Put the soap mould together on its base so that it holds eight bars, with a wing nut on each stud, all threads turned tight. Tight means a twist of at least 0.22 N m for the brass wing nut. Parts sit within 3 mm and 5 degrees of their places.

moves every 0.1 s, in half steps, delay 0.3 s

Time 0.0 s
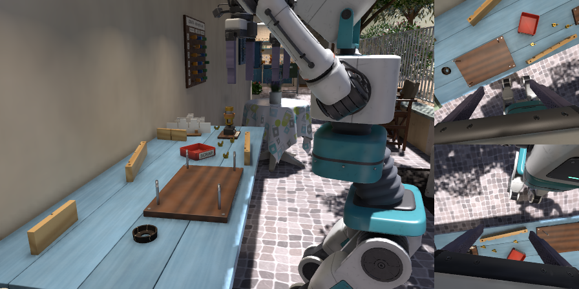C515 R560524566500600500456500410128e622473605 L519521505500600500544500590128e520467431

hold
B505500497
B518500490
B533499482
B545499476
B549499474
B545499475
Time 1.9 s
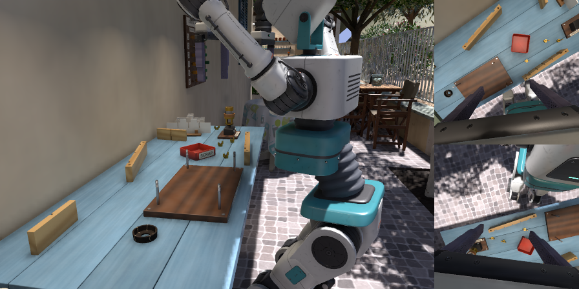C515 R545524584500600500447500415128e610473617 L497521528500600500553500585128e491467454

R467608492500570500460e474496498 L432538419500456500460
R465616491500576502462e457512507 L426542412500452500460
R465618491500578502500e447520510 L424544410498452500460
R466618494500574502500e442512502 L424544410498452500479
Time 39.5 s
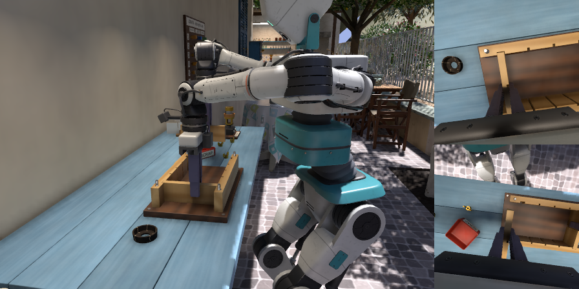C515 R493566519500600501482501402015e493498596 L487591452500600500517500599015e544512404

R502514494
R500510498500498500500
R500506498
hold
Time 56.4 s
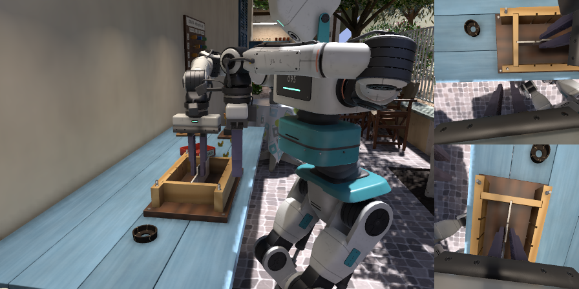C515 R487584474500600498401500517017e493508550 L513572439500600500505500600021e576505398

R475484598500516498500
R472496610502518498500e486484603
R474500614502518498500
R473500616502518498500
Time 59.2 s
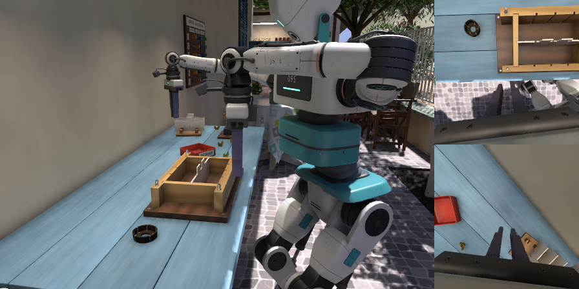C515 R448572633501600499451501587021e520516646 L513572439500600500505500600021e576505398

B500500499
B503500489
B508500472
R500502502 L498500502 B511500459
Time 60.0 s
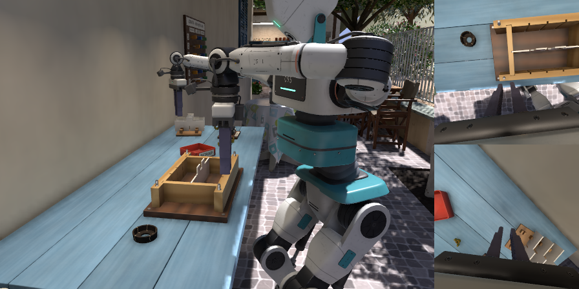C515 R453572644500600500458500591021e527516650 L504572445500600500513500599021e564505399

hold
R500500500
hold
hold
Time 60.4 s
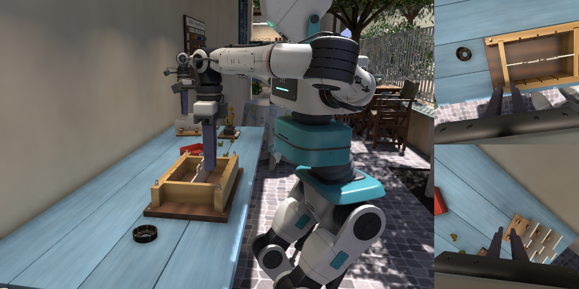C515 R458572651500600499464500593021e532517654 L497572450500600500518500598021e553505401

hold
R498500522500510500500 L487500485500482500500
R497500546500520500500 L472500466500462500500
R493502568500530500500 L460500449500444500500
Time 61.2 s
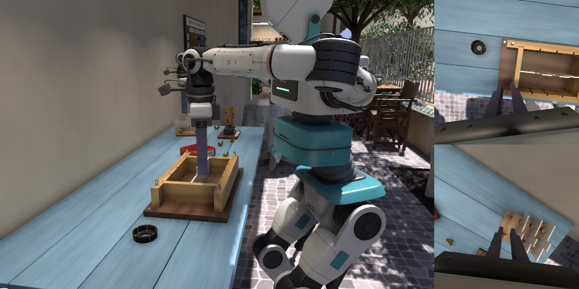C515 R456572662500600499481501598021e530516653 L490571441500600500485500599021e554506400

R499514516502508500500
R500512506 L500500500500500502500
R500510504 L500500500
hold
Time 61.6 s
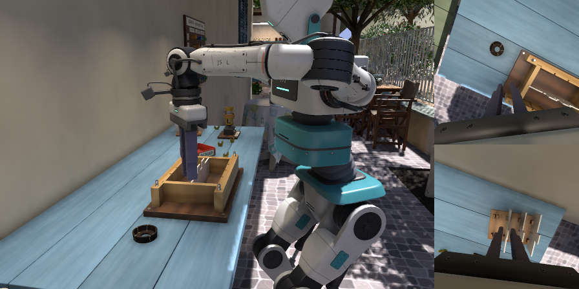C515 R455575674500600499498501600021e526515651 L485572434501600500458500591021e552505402

hold
hold
R500516504
R498534506
R500548504
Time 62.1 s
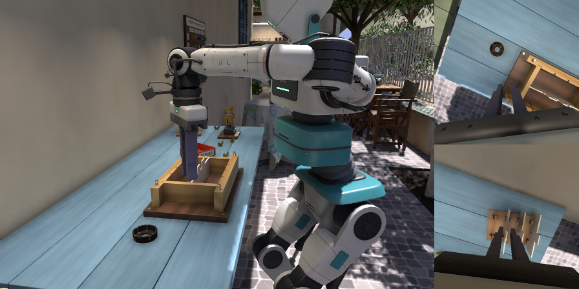C515 R455576674500600500499500600021e526516651 L485572434500600500458500591021e552506401

R500552502
R500544500
R500528500500500502479
R500512500
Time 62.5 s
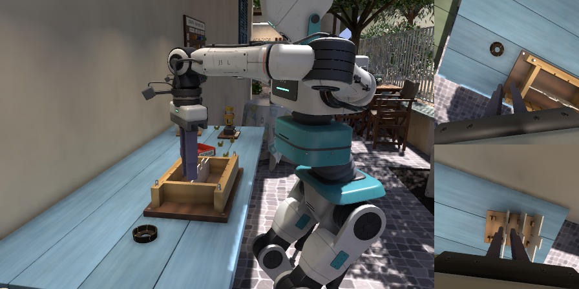C515 R455583675500600500499500600021e526518651 L485572434500600500459500591021e552506401

R500502500500500500500
hold
hold
hold
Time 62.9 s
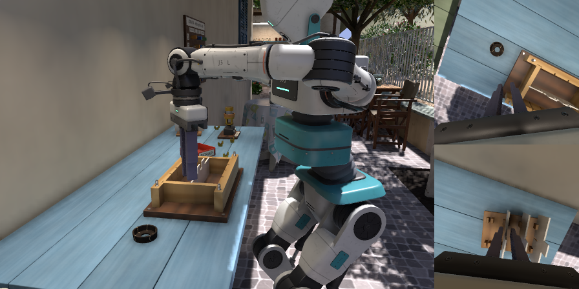C515 R455590675500600500499500600021e527520651 L485572434500600500459500591021e552506401

R500498502
R500478502
R500452500
R500426500
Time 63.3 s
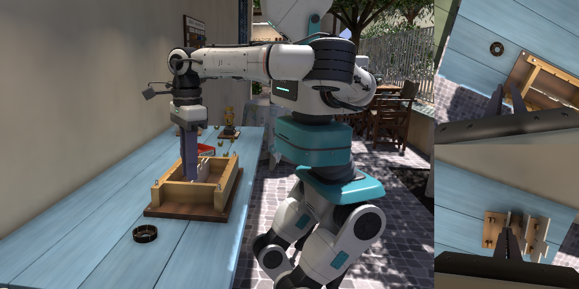C515 R455590675500600500499500600004e527520651 L485572434500600500459500591021e552506401

R500410496
R503412482
R507426462e508476501
R509454432500502498500
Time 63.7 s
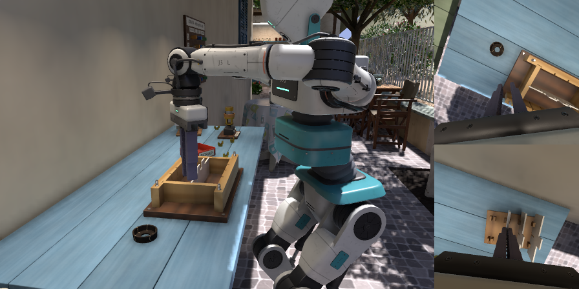C515 R455580675499600500499500600004e526517651 L485572434500600500459500591021e552506401

R513478405
R516492389498504500500
R517498379
R517502377498504500500
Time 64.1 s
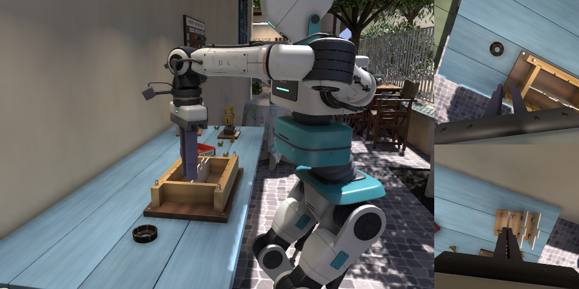C515 R456564666499600500500500600004e528513651 L485572434500600500459500591021e552506401

R517502375498504498500
R517502375496504498500e485486491
R517502375e479478486
R517502375498504500500
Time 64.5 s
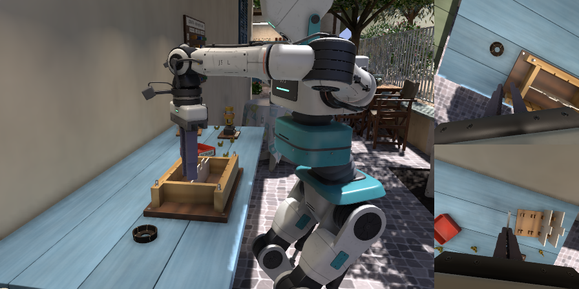C515 R460563641499600501502499600004e532515653 L485572434500600500459500591021e552506401

R517502375498504500500
R517500375
R517502373496504498500
R515502373e449468454
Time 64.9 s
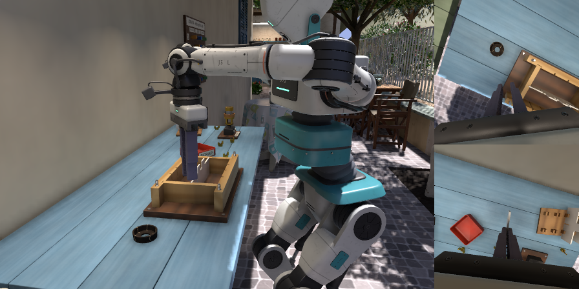C515 R464563614499600501505499600004e528512651 L485572434500600500459500591021e552506401

R517502375498504500500e448464446
R517500377e448464438
R517500377498502500500
R517500375498504500500
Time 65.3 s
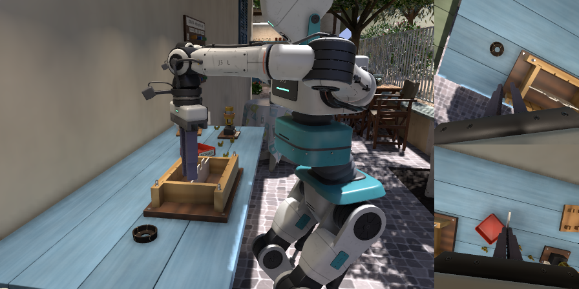C515 R468563586500600500507500600004e517505642 L485572434500600500459500591021e552506401

R517500375498504500500
R517500377
R517500379498502500500e463476403
R517500377498504500500e469478397
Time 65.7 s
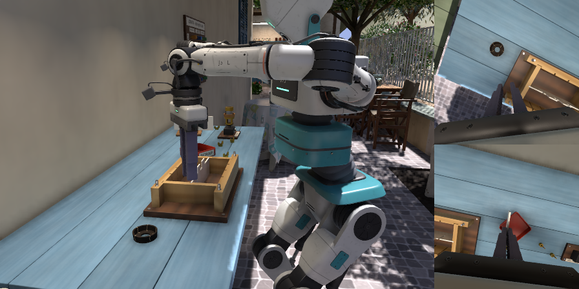C515 R472563559499600501510499599004e505498626 L485572434500600500459500591021e552506401

R515500377498504500500e476486394
R517500377498504500500
R517500379
R517500379498502502500
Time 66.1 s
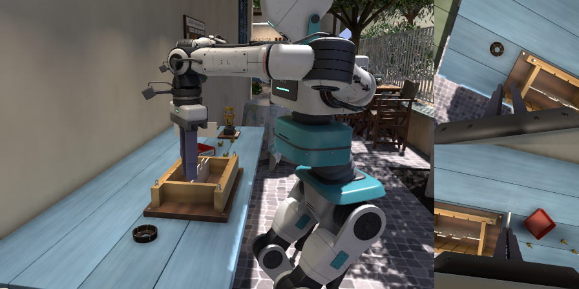C515 R476563532500600501513499599004e496493603 L485571434500600500459500591021e552505401

R515500381498504502500
R514506391
R511512409498502500500
R506514440498502502500
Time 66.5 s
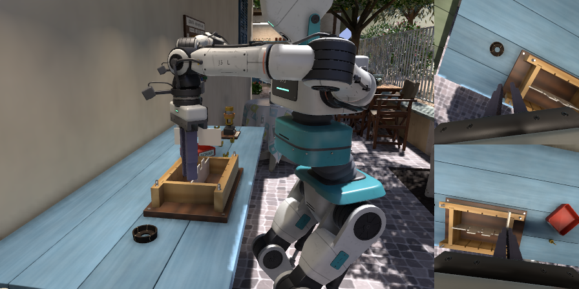C515 R480563504500600501515499599004e494492578 L485572434500600500459500591021e552506401

R502514472
R499510490
R498506494
R498504496
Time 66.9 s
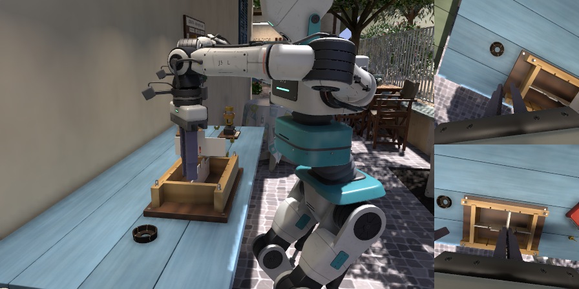C515 R483565484500600500517500599004e497495558 L485572434500600500459500591021e552506401

hold
hold
hold
hold
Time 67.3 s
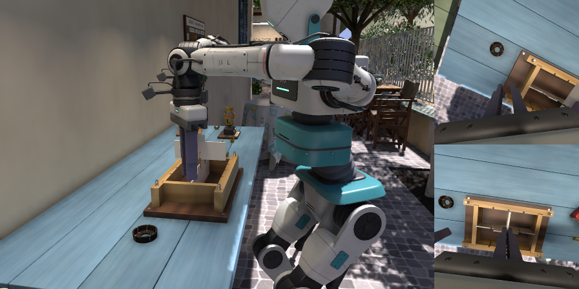C515 R483567482499600500517500598004e497496556 L485572434500600500459500591021e552506401

R500508500
R500518500
R500526500502500498500
R500526500
R500522500
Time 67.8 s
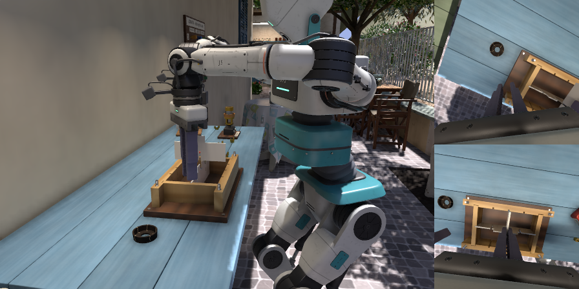C515 R483568482499600500517500598004e497497556 L485572434500600500459500591021e552506401

R500520500
R500520500
R500522500
R500526500
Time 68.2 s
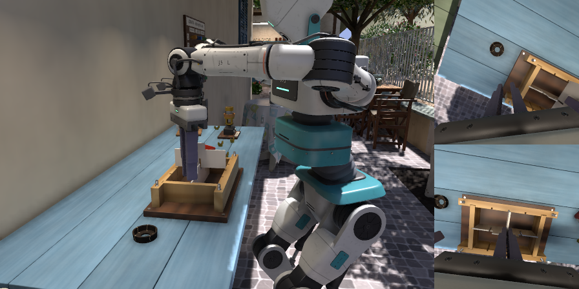C515 R483574482500600501517499598004e496499556 L485572434500600500459500591021e552506401

R500528500
R500528500
R500526500
R500526500
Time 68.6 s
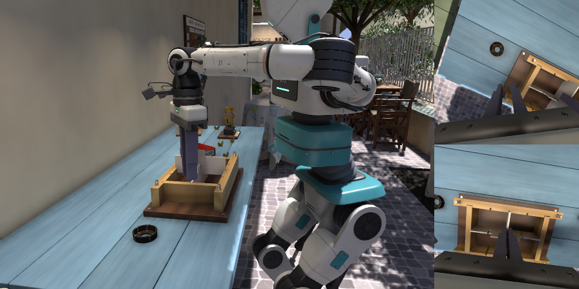C515 R483579482500600501517499598004e496502555 L485572434500600500459500591021e552506401

R500530500
R500522500
R500514500
hold
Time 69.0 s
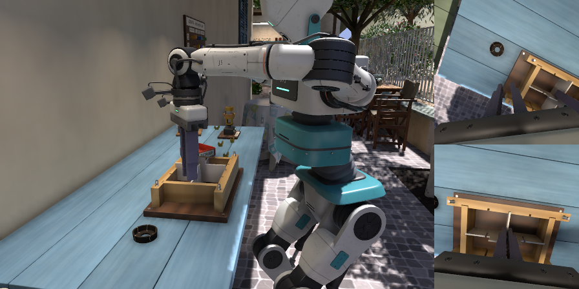C515 R483585482500600501517499599004e495505555 L485572434500600500459500591021e552506401

hold
R500500500
hold
hold
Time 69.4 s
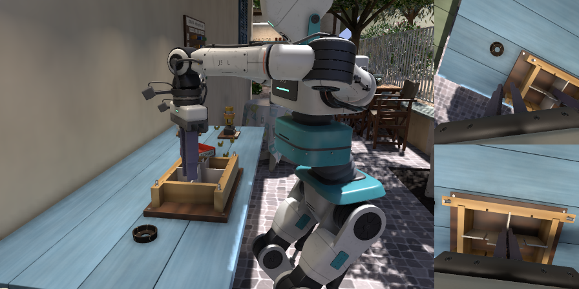C515 R483588482500600501517499599004e495506555 L485572434500600500459500591021e552506401

R500500500500498500514
hold
hold
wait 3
R500494500500500500504
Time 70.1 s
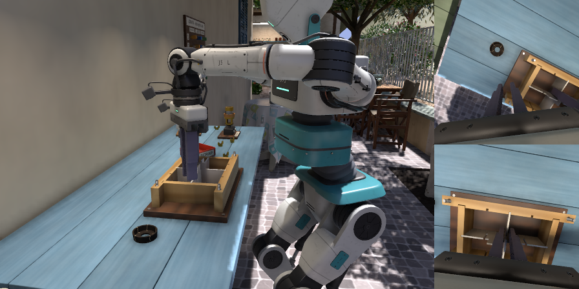C515 R483588482500600501516499599018e494506555 L485572434500600500459500591021e552506401

R500484500
R500470500
R500458500
R500452500
R500452500498502500500
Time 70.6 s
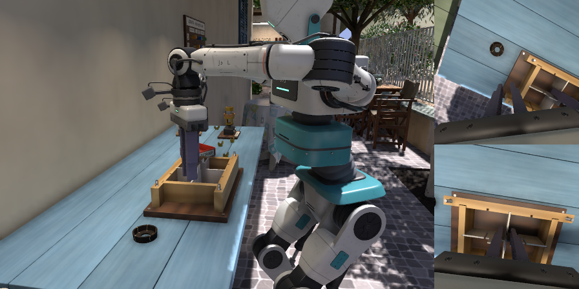C515 R483586482500600501516499599022e495506555 L485572434500600500459500591021e552506401

R498458500
R500468500500500500500
R500478500
hold
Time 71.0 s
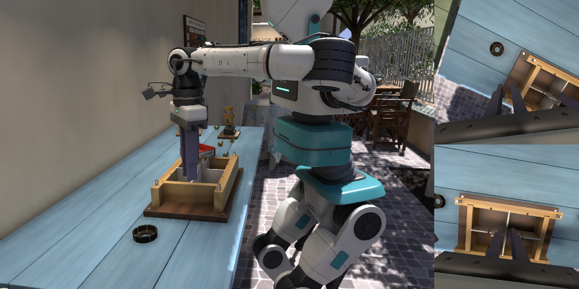C515 R483576482500600500517500599022e496501556 L485572434500600500459500591021e552506401

R500500500
hold
hold
B499500498
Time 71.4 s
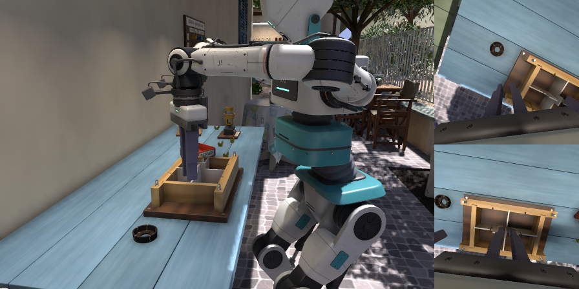C515 R483571482500600500517500599022e496499556 L485572434500600500459500591021e552506401

B497500493
B495500485
B492500476
R500500502 L498500502 B489500468
B486501461
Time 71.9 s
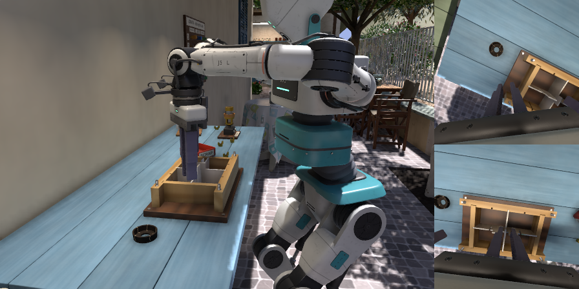C515 R483571483500600500518500598022e497499557 L484572435500600500459500591021e552506402

B484501454
B482501447
R500500502 L500498502 B480501441
B478501436
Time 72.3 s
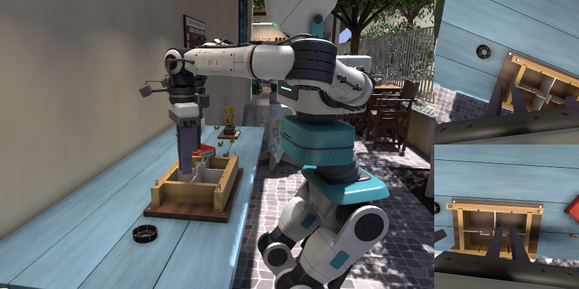C515 R484572495500600500527500596022e505499567 L480572446500600500468500595021e544506407

B477501432
L500500500 B476502428
B474502424
B473502422
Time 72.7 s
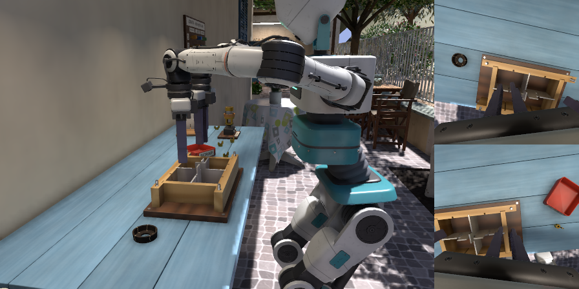C515 R488572516500600500544500590022e522499583 L476571469500600500486500599021e532505419

R502498502 B473502421
B473502420
B473502420
B473502420
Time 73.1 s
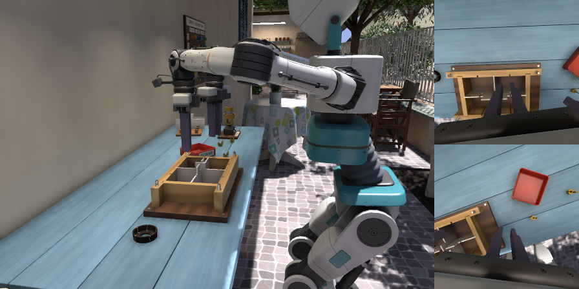C515 R500572541500600500564500577022e548499598 L477572498500600500509500600021e520506436

L500500500 B474502422
B474502425
B475502429
B477501433
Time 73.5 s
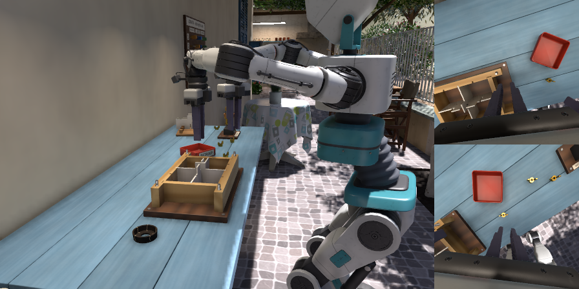C515 R518571564500600500581500559022e580499608 L486572528500600500534500594021e511505458

B479501438
R498502500 B481501443
B483501449
L498500498 B485501456
